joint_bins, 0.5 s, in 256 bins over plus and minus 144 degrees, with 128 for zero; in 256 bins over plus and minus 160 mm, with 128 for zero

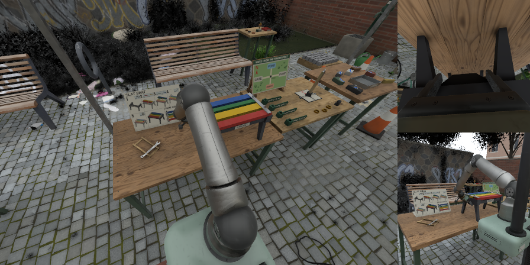R joints 3 56 2 86 -60 57 -47, 626 -169 162, -1 -70 -71, 100 -2 0, 100. Torso joints 573. Camera 6 123 862, 62 -25 -75, -37 -93 0

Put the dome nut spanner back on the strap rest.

131 129 127 127 127 126 126 231 128
